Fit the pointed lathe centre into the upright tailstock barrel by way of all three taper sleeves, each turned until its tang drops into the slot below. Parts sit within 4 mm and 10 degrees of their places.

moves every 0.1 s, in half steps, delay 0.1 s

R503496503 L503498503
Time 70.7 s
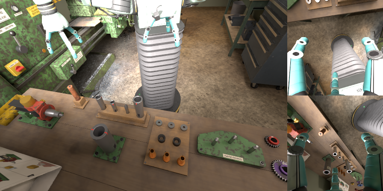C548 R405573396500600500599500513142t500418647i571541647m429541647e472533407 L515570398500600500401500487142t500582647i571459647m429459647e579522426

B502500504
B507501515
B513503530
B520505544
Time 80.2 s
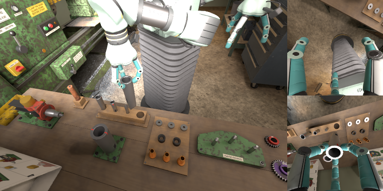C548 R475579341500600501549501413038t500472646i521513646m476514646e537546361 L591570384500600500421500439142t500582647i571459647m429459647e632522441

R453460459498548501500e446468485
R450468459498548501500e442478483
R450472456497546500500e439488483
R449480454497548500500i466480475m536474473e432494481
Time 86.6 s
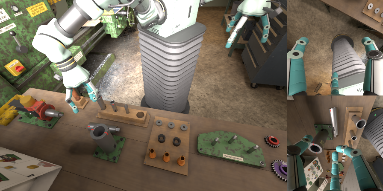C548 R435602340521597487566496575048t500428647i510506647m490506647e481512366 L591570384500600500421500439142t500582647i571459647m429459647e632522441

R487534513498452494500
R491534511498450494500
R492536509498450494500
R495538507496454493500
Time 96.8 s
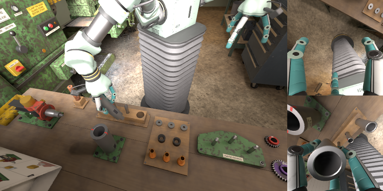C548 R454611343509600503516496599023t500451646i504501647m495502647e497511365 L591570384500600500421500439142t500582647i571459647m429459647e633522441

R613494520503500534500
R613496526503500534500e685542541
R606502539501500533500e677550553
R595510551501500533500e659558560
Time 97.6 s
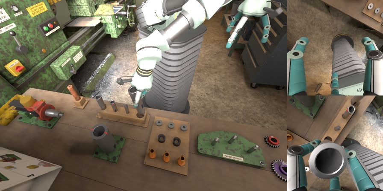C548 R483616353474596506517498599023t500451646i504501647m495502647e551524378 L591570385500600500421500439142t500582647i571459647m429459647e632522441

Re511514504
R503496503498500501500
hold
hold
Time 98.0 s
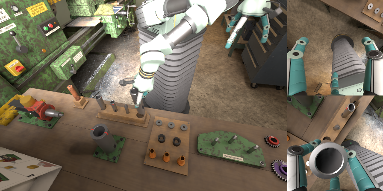C548 R483618354472596507517498598023t500451646i504501647m495502647e555528378 L591570384500600500421500439142t500582647i571459647m429459647e632522441

hold
hold
R501490504498500504500
R501492504500500513500
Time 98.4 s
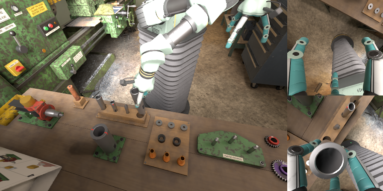C548 R483618354471596507517498598023t500451646i504501647m495502647e555528379 L591570384500600500421500439142t500582647i571459647m429459647e632522441

R503496503500500518500
R504498502501500520500
R505500503500500516500
R503502503501500510500
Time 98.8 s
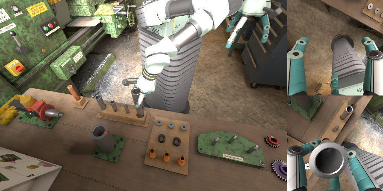C548 R483619354463593508517498598023t500451646i504501647m495502647e559533380 L591570384500600500421500439142t500582647i571459647m429459647e632522441

R501502504
R498504504
R500504503
R501504504
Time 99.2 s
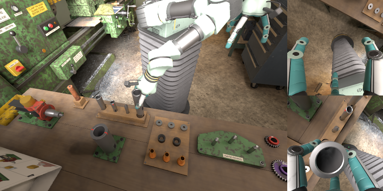C548 R483621354460591509517498598023t500451646i504501647m495502647e562537381 L591570384500600500421500439142t500582647i571459647m429459647e632522441

R503504503
R502504506
R501506504
R501506504
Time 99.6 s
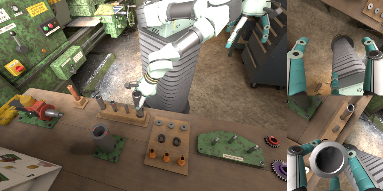C548 R483623354460591509517498598023t500451646i504501647m495502647e562539380 L591570384500600500421500439142t500582647i571459647m429459647e632522441

R501506504
R503506503
R503506503
R500506503
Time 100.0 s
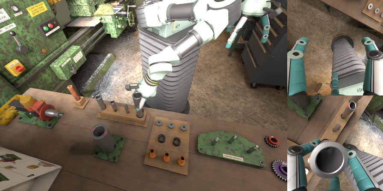C548 R483626354461591509518498598023t500451646i504501647m495502647e562541380 L591570384500600500421500439142t500582647i571459647m429459647e632522441

R500506503
R500506503
R503506503e497510497
R503504503m539479460e499508498
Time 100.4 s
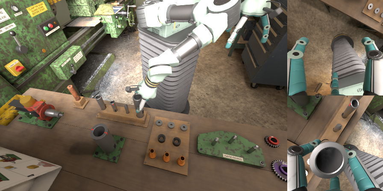C548 R483628354460591509518498598023t500451646i504501647m495502647e562542379 L591570384500600500421500439142t500582647i571459647m429459647e632522441

R503504503e497510497
R501504504e497512497
R501502504e497512497
R501502504e499512498
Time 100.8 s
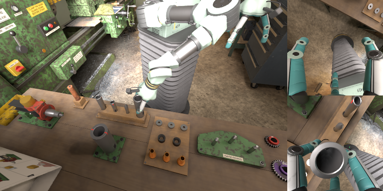C548 R483631354461591509518498598023t500451646i504501647m495502647e561544378 L591570384500600500421500439142t500582647i571459647m429459647e632522441

R501500504e500508500
R501500504
R501498504
R501500504
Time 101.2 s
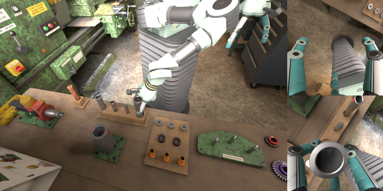C548 R483632354460591509517498598023t500451646i504501647m495502647e561544378 L591570384500600500421500439142t500582647i571459647m429459647e632522441

R501500504
hold
R501492504
hold
hold
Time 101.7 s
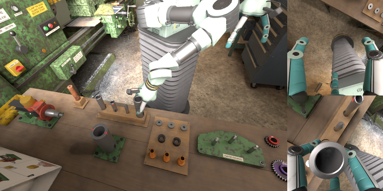C548 R483632354460591508518499598023t500451646i504501647m495502647e561545378 L591570384500600500421500439142t500582647i571459647m429459647e632522441

R500492503
hold
hold
R501490504
hold
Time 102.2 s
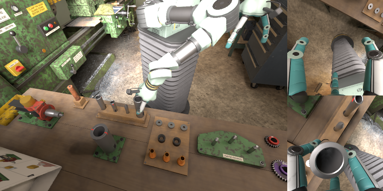C548 R483632354460591509518498598023t500451646i504501647m495502647e561544378 L591570384500600500421500439142t500582647i571459647m429459647e632522441

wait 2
R501496504t500522496i474486479m527486479
Rt500504499i495497497m505497497
Rt500499500i502500500m498500500
Rt500498500i503501500m497501500
R500498503t500497500i504501499m496501499
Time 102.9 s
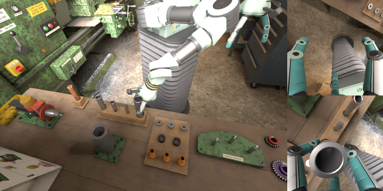C548 R483631354460591509517498598028t500448646i506502648m493503648e561544378 L591570385500600500421500439142t500582647i571459647m429459647e632522441

R500498503500500500500t500495500i507504499m493504499
Rt500486500i520512499m479513499
Rt500482500i532520499m467520499
Rt500479501i537523500m463522500
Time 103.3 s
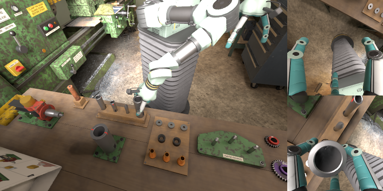C548 R483632354460591509517498598062t500435647i523511647m476513647e561544378 L591570384500600500421500439142t500582647i571459647m429459647e632522441

Rt500488500m474516499
Rt500496500i515510499
Rt500503499
Rt500505500m499501500
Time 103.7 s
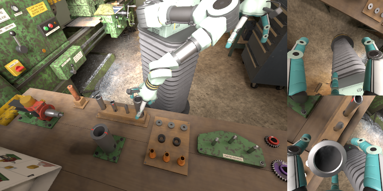C548 R483632354460591509517498598110t500426647i549528647m450528646e561544378 L591570384500600500421500439142t500582647i571459647m429459647e632522441

Rt500506500
Rt500507500
Rt500507500
Rt500507500
Rt500506500
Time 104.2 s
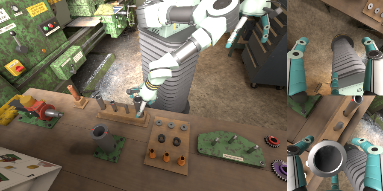C548 R483632354460591509517498598105t500433647i549529646m451528647e561544378 L591570384500600500421500439142t500582647i571459647m429459647e632522441

Rt500507500
Rt500506500
hold
hold
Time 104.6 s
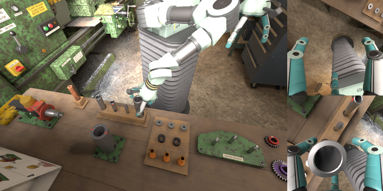C548 R483632354460591509517498598099t500442647i549529646m451528647e561544378 L591570384500600500421500439142t500582647i571459647m429459647e632522441

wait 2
R500498503
R500498500
R500496500
R500488500
R500478500
